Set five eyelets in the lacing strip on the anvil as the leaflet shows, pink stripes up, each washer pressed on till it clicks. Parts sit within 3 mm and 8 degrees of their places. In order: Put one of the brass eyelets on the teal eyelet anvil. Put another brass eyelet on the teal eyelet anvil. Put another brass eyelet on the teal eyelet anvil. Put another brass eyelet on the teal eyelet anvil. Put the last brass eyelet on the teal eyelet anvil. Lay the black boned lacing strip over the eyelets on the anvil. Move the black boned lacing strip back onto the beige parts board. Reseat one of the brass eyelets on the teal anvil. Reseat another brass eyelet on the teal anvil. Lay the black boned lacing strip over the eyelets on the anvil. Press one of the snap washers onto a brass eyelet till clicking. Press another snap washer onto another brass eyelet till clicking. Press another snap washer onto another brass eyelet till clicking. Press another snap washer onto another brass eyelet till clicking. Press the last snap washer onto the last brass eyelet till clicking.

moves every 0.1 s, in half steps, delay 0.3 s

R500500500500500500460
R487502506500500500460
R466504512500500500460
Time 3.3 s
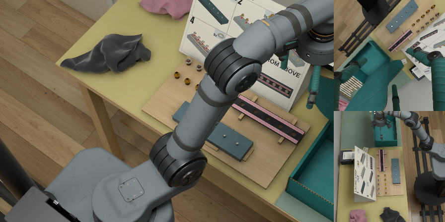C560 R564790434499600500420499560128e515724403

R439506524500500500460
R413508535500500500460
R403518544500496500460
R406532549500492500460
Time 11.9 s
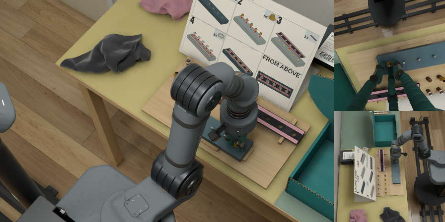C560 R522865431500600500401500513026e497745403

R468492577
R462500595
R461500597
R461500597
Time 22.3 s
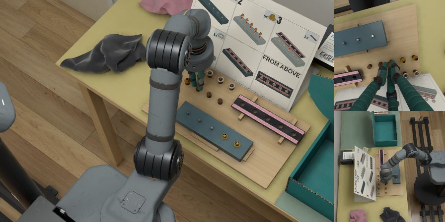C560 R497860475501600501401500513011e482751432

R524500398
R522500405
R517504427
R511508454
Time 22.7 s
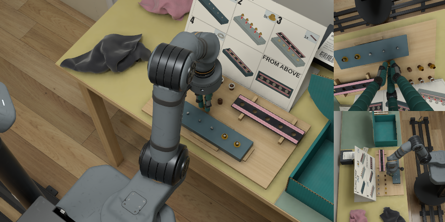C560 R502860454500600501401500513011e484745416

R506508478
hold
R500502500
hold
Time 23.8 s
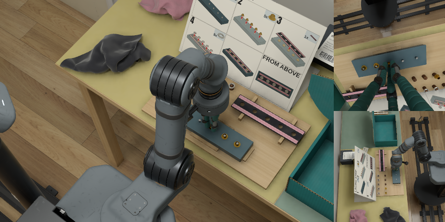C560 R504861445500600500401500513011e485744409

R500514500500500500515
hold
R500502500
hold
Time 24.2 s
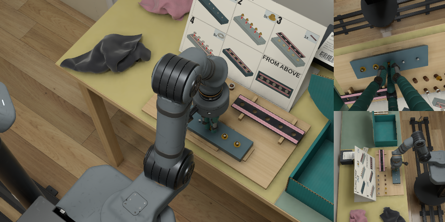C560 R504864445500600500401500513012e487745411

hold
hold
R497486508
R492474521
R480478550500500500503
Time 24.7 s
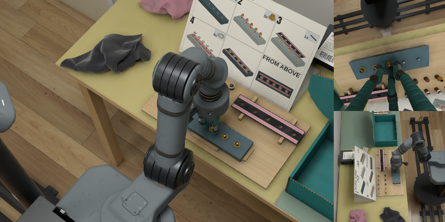C560 R504864445500600500401500513026e487745412

R472490575
R465498591
R463500596
R461500597
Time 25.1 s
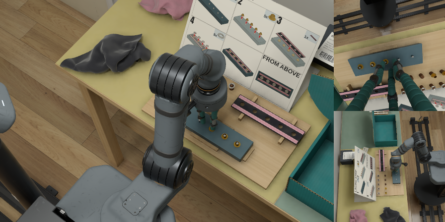C560 R501860452500600500401500513028e484745416

R463500596
R466500593
R469502585
R475506563
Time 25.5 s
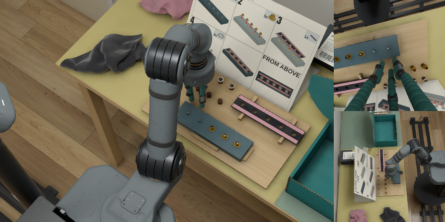C560 R492860475500600499401500513029e480750431

R484512539
R495510518
hold
hold
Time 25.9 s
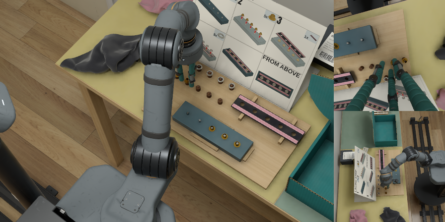C560 R487861489500600499401500513029e477756441

hold
R500502500
hold
hold
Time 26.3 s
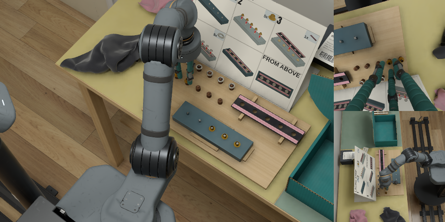C560 R486862490500600500401500513029e477756441

hold
R500508500500500500493
R500516500
R500518500
R500516500
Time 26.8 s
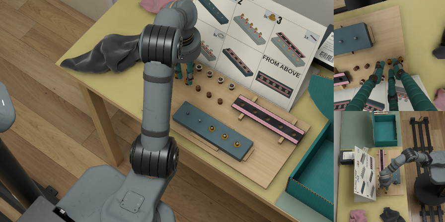C560 R487862490500600500401500513029e477756442

hold
hold
hold
R500500500500500500485
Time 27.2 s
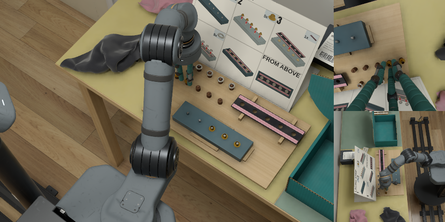C560 R487866490500600500401500513022e477757443

hold
hold
hold
hold
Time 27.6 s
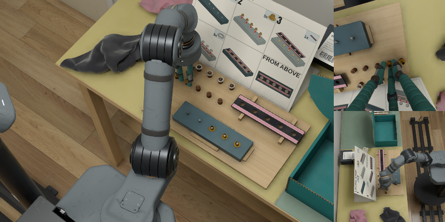C560 R487866490500600500401500513014e477757443

hold
hold
hold
hold
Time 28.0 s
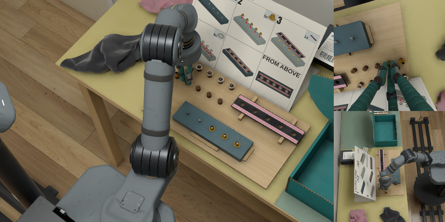C560 R487866490500600500401500513011e477757443

hold
R500494500
R499484498
R501474491
R506468478
R513476449
R517488419
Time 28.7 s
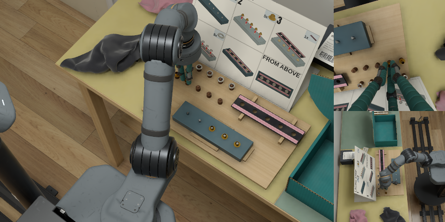C560 R486864489500600500401500513011e477756441

R523496401
R523498396
R522500399
R521502406
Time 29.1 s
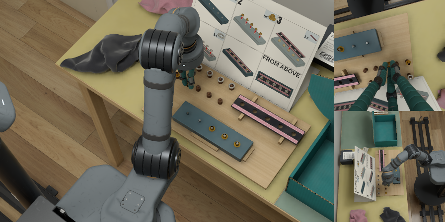C560 R489860477500600501401500513011e478749428

R517504427
R510506452
R504506479
R502506495
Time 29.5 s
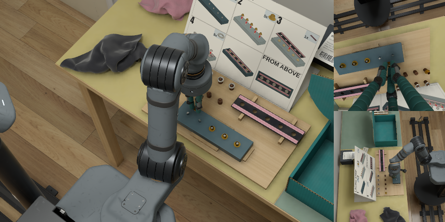C560 R494860456500600501401500513011e480744414

hold
hold
hold
hold
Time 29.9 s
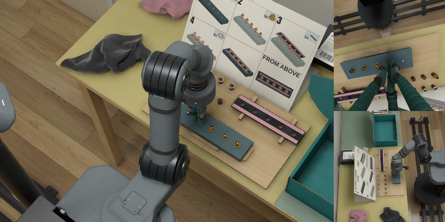C560 R495861451500600500401500513011e481744413

R498506501
R500512500
R500516500
R500514500500500500515
R500508500
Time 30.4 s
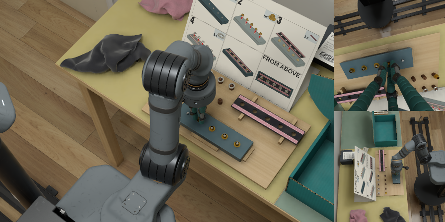C560 R495862452500600500401500513011e481744414

hold
hold
hold
hold
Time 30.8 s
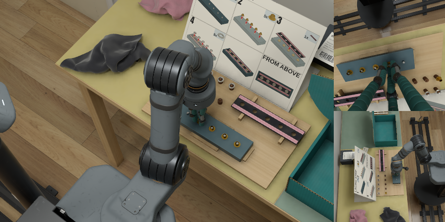C560 R495864452500600500401500513019e482745416

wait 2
R497486508
R492476521500500500503
R480480550
R472490575
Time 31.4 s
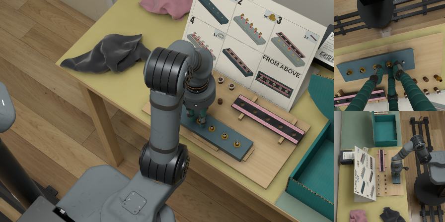C560 R495863452500600500401500513026e481745415

R466498593
R465500596
R464500594
R464500594
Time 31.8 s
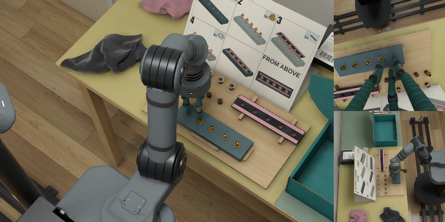C560 R490860467500600499401500513029e478747424

R466500593
R469502585
R479506561
R485510537
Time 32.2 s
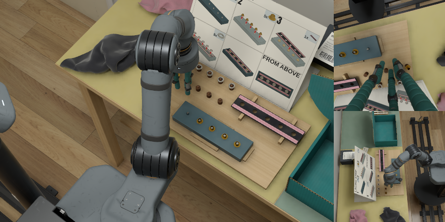C560 R483860484500600499401500513029e474753439

R495510518
hold
hold
hold
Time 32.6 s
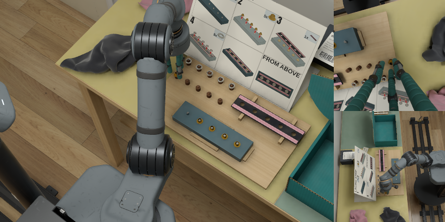C560 R478862496500600499401500513029e472758446

hold
R500510500500498500493
R500518500
R500518500500500500500
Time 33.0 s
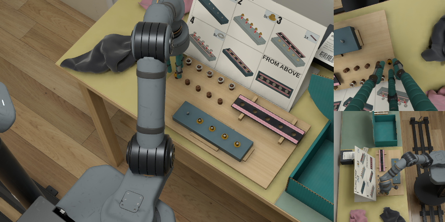C560 R478862496500600500401500513029e472758446

R500516500
hold
hold
hold
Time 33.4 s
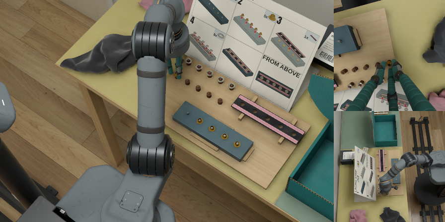C560 R478865496500600500401500513022e472759447

R500500500500500500485
hold
hold
hold
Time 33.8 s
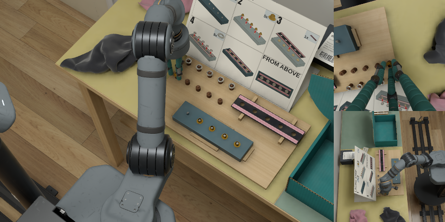C560 R478866496500600500401500513021e472759447

hold
hold
hold
hold
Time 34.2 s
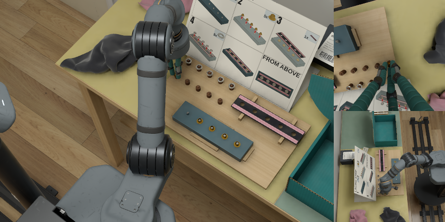C560 R478866496500600500401500513011e472759447

R500502500500500500492
hold
hold
hold
hold
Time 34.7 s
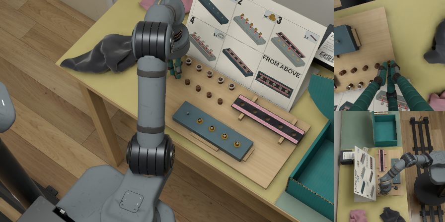C560 R478866496500600500401500513011e472759447

R500494500
R502484499
R503472492
R506468478
R510476448
R516488421
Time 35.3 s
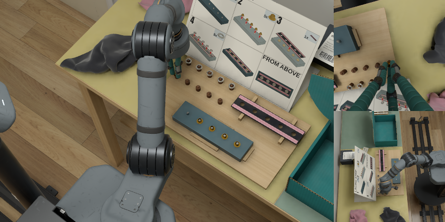C560 R478863495500600500401500513011e472758445

R519496403
R521498397
R520500400
R519502407
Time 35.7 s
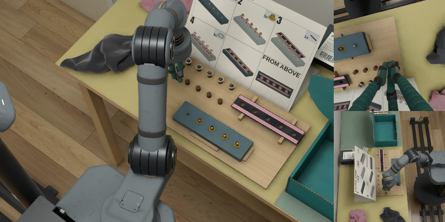C560 R482860480500600501401500513011e474750433

R513504429
R509506455
R506508478
hold
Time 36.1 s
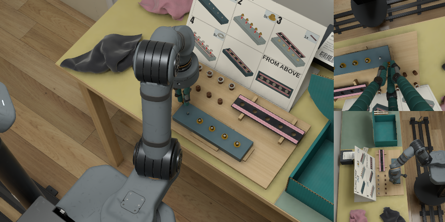C560 R486860462500600501401500513011e476745419

R500502500
hold
hold
R500506500
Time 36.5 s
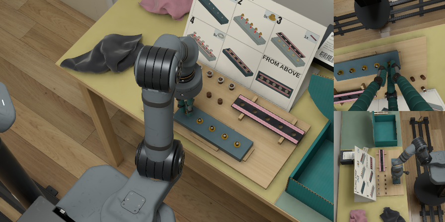C560 R487861458500600500401500513011e476745418

R500514500
R500516500
R500514500500500500515
hold
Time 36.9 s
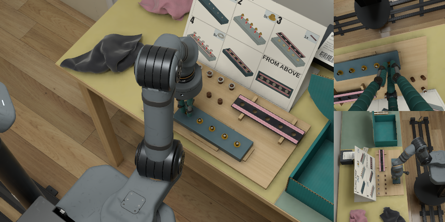C560 R487862458500600500401500513011e477745419

R498502501
hold
hold
hold
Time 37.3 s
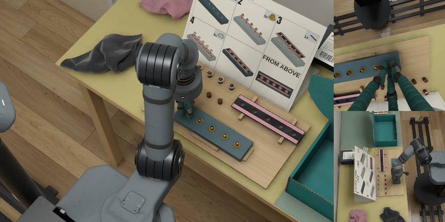C560 R486864458500600500401500513022e477746421

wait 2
R512486497500500500540
R526474495500500500540
R560478492500500500540
R588492486500500500540
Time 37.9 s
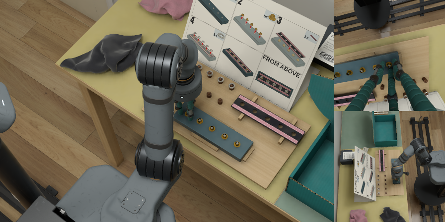C560 R488862458500600500401500513028e477745420

R604498484500500500540
R608500484500500500540
R608500482500500500533
R608500482
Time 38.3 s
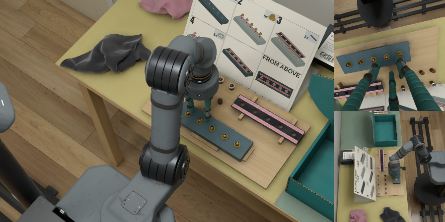C560 R504860456500600500401500512056e486746416

R608500484
R606500483
R594502486
R578506488
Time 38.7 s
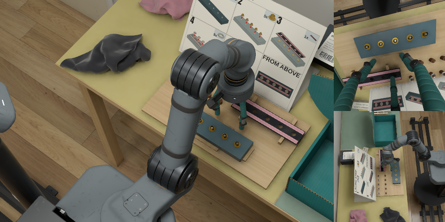C560 R527860453499600500401499512089e500749416

R549514492
R524520496
R508516499
hold
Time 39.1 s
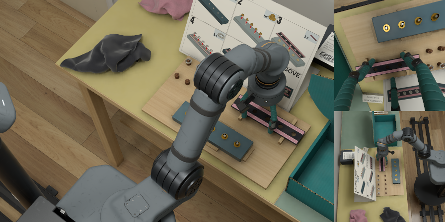C560 R544862450499600500401499512089e510754415

hold
R499500503
hold
hold
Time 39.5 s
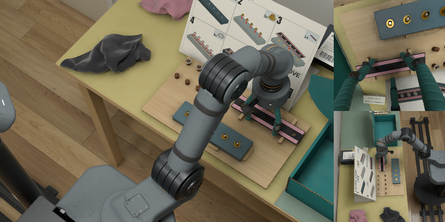C560 R544864450500600500401500512089e512754416

hold
R500508500500502500495
R498514501
R499514503
R501510502
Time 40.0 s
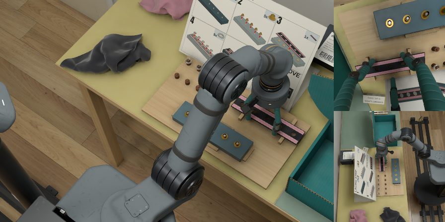C560 R544864450500600500401500513089e512755416

R500506500
hold
hold
R500500500500500500478
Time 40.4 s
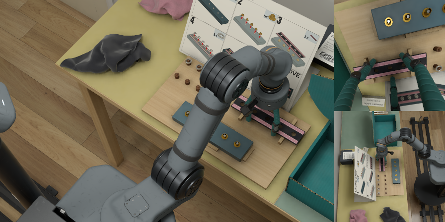C560 R544867450500600500401500513084e512756417

hold
hold
hold
hold
hold
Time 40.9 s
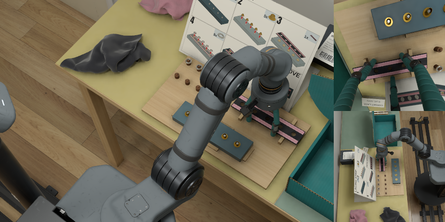C560 R544867450500600500401500513076e512756417

hold
hold
hold
hold
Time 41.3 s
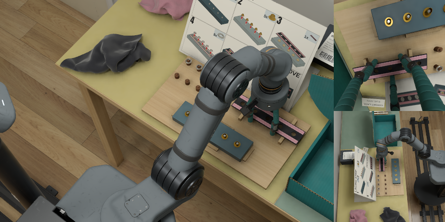C560 R544867450500600500401500513073e512756417

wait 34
R497484499
R490470498
R467468495
R443476490
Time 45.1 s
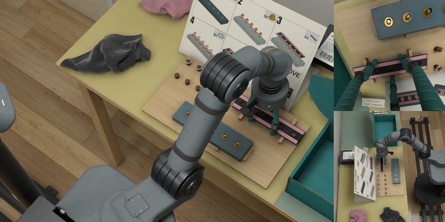C560 R544866450500600500401500513073e512755417

R421488488
R407496486
R401500484
R403500483
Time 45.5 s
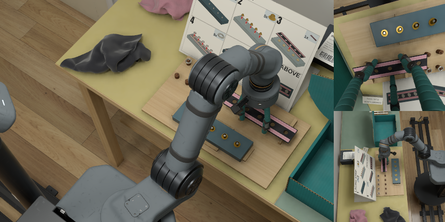C560 R533861448500600501401500513073e503749413

R406500484
R415502484
R436504488
R460508493
